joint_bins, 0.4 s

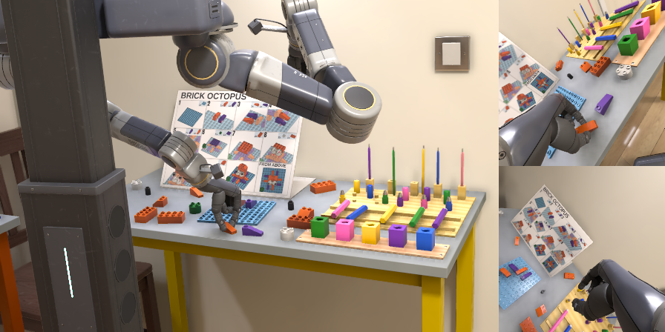R joints 83 70 -55 121 76 -94 16, 398 -320 312, 0 0 -100, 99 17 0, 9, tips 15 30 124, 15 64 126, 6 43 74, -10 40 66, -22 40 59. L joints -11 55 -107 94 15 -76 91, 278 -156 19, 0 0 -100, -84 54 0, 4, tips 15 -32 124, 16 -58 125, 6 -44 71, -10 -40 63, -21 -39 56. Torso joints 601. Base. Camera -1179 -675 600, 92 29 -27, 28 -96 -7

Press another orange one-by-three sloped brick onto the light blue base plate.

128 128 128 128 128 128 128 22 128 128 128 128 128 128 128 128 128 128 128 128 128 128 128 128 128 128 128 128 128 128 0 128 128 128 128 128 128 128 128 126 128 128 126 128 129 127 128 128 128 128
